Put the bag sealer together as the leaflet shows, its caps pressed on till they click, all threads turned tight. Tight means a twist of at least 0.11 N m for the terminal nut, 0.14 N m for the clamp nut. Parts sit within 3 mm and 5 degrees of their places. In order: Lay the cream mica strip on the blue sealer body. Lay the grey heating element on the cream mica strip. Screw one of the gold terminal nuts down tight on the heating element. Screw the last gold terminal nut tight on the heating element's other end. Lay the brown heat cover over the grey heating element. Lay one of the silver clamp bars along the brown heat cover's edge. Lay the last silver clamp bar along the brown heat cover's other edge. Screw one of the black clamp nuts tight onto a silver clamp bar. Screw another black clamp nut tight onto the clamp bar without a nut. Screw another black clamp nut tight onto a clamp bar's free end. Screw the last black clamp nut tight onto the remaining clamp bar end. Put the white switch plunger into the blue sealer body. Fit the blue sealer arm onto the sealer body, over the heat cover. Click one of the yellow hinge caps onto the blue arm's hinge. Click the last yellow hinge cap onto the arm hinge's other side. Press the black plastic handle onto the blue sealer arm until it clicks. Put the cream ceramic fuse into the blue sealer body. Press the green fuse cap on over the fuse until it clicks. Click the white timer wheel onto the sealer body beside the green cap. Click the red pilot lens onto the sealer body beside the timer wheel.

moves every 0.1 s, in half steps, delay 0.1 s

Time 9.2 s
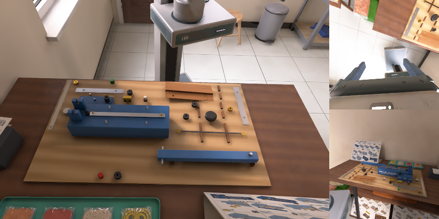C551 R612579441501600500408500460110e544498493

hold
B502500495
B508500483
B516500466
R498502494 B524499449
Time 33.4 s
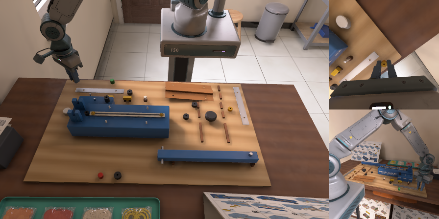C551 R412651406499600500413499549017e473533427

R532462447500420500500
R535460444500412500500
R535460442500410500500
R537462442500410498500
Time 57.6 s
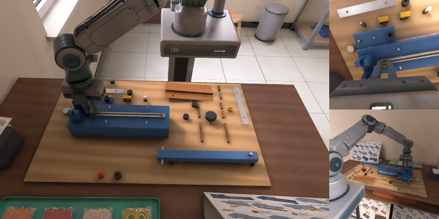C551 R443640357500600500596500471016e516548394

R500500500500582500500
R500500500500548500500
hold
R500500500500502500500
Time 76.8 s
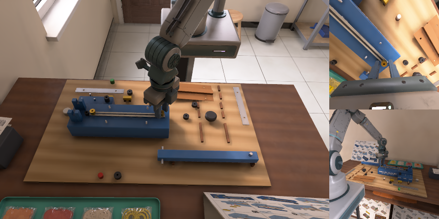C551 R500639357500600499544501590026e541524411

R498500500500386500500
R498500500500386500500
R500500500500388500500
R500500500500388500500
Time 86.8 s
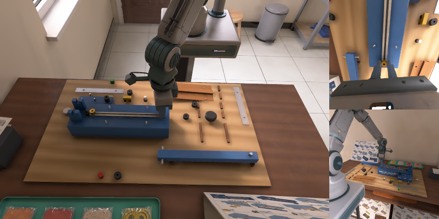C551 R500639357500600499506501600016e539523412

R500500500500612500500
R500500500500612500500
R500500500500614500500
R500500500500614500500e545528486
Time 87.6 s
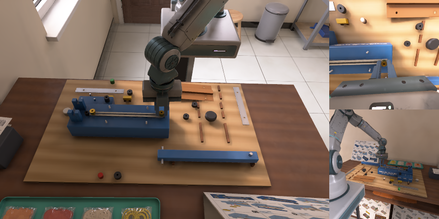C551 R500640357500600499599500487016e555534407

R500500500500548500500
hold
R500500500500502500500
hold
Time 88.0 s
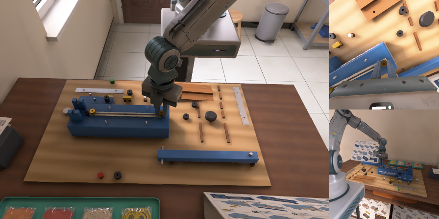C551 R500640357500600499591500459016e557535406

R502500500500494500510
R502500500500468500500
R500500502500436500500
R498500502500408500500
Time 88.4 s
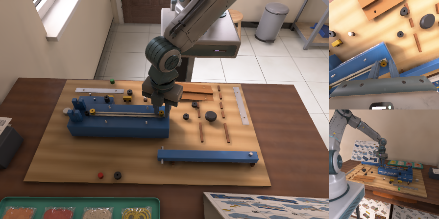C551 R500640357500600499596500474026e554533407

R498500500500394500500e470478509
R500498500500386500500
R500500500500384502500
R498500502500386500500
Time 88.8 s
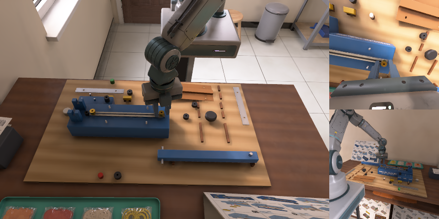C551 R500640357500600499587500549026e547528409

R500500500500386500500
R500498500500386500500
R500498500500384500500
R500500500500384500500
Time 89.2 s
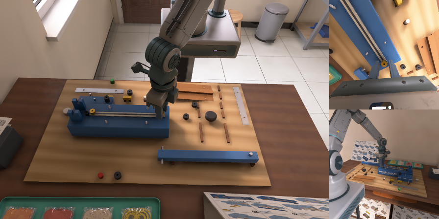C551 R500640357500600499523501597026e538523412

R500500500500386500500
R500500500500386500500
R500500500500386500500
R500500500500386500500
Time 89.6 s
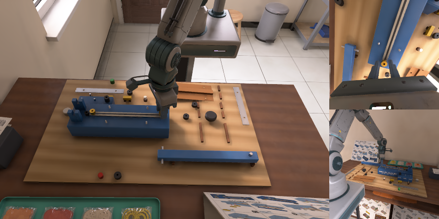C551 R500640357500600499443501582026e530520414

R500500500500386500500
R500500500500386500500
R500498500500384500500e468496508
R500498500500384500500
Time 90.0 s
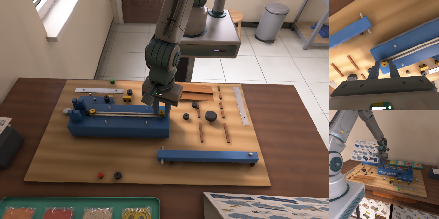C551 R500640357500600499401500512026e522519416

R500500500500386500500
R498500500500386500500
R498500500500388500500
R500500500500406500500
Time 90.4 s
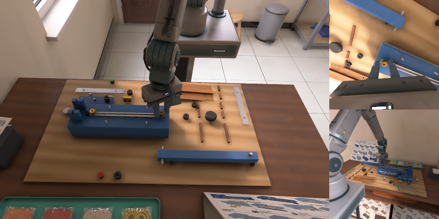C551 R499640357500600499424500435026e514519418

R502500500500434500482
R500500500500488500500
R500500502500538500500
R500500500500580500500
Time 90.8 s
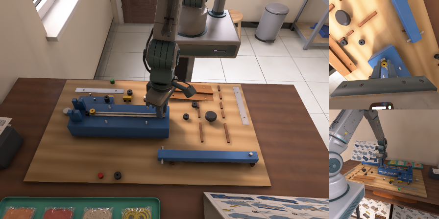C551 R500640357500600499448500415016e512519419

R500500500500604500500
R500500500500614500500
R500500500500616500500
R500500502500616500500
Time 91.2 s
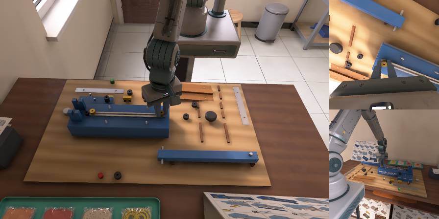C551 R500640357500600499404500472016e520519417

R500500502500614500500
R500500502500614500500
R500500502502614500500e547510486
R500500502502616500500
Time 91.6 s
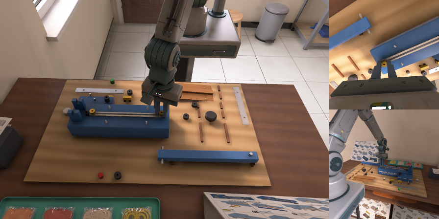C551 R499640357500600499415500553016e528520415

R502500500500616500500
R502500500500614500500
R502500500500614500500
R502500500500614500500
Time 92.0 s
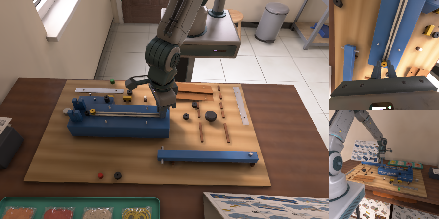C551 R499640357500600499483501598016e537523412

R502500500500614500500
R502500500500614500500
R502500500500616500500
R502500500500616500500
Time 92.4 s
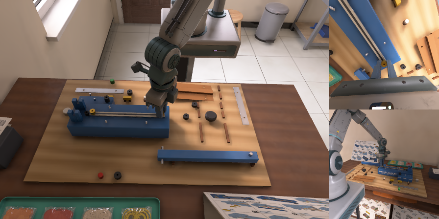C551 R499640357500600499561501579016e545527410

R502500498500614500500
R500500498500614500500e545532486
R500500498500612500500
R500500498500600500500
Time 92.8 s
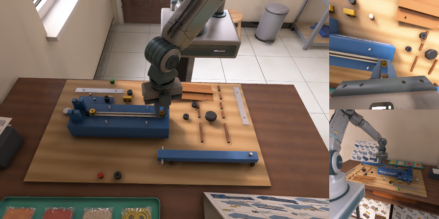C551 R500640357500600500600500507016e554533407

R500500498500582500500
R500500498500550500500
hold
hold
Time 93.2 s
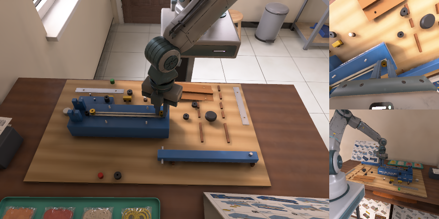C551 R500640357500600500591500459016e557536406

hold
R500500498500466500510
R500500498500432500500
R498500500500406502500
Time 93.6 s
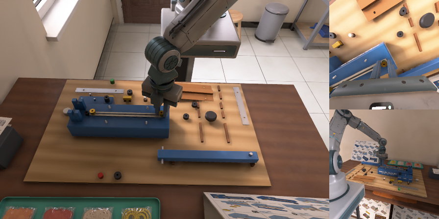C551 R500640357500600500596500473026e555534407

R498500502498392500500
R500500502500386500500
R498500502500386500500e465476510
R500500500500384500500
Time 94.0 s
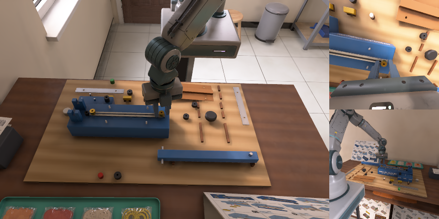C551 R500640357500600499588501548026e547528409

R500500500500384500500
R500500500500386500500
R500498500500386500500
R500498500500384500500
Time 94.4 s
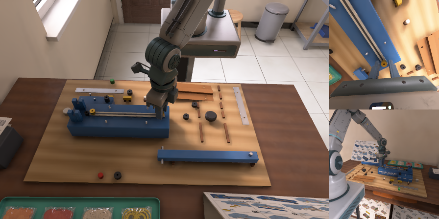C551 R500640357500600499523501597026e539524412

R500500500500384500500
R500500500500386500500
R500500500500386500500
R500498500500386500500
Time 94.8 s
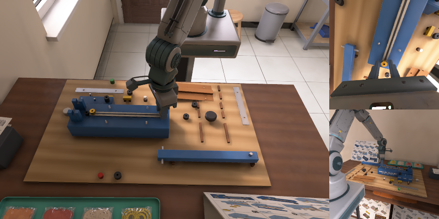C551 R500640357500600499443501582026e530521414

R500500500500386500500
R500500500500386500500
R500500500500386500500
R500500500500386500500e468496508
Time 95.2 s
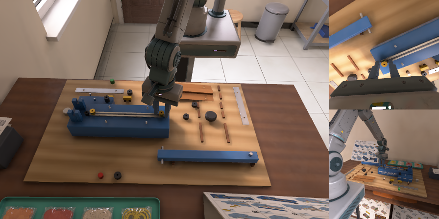C551 R500640357500600499401500512026e521519416

R500500500500384500500
R500500500500384500500
R498500500500390500500
R498500500500408500500
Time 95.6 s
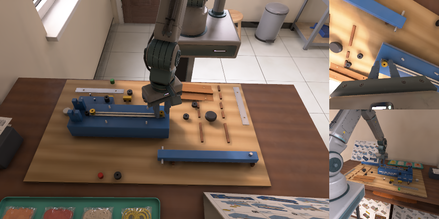C551 R500640357500600499424500434026e514519418

R500500500500434500482
R500500500500484500500
R500500500500534500500
R500500500500574500500
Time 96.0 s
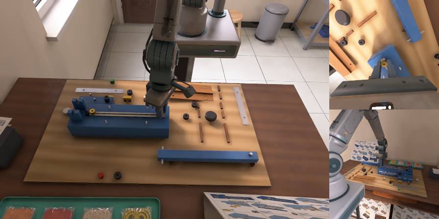C551 R499640357500600499449500414016e512519418

R500500500500596500500
R500500500500604500500
R500500500500606500500
R500500500500606500500
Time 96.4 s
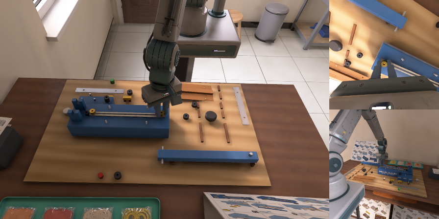C551 R499640357500600499406500466016e519519417

R500500500500606500500
R500500500502606500500
R500500500502606500500e543508488
R500500500500606500500
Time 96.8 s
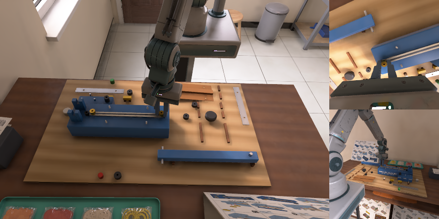C551 R499640357500600499409500542016e527520415

R500500500500604500500
R500500500500604500500
R500500500500604500500
R500500500500594500500
